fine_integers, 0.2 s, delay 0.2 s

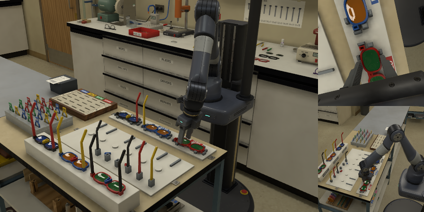R 446 154 30, 0 -21 -98, -100 1 0, 44. Base. Camera 1452 892 730, -69 -60 -41, -66 75 1
44597,15441,3033,21036,-21179,2186,4392,0,0,0

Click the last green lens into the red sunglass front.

44618,15173,3490,21859,-21991,515,1292,0,3,0
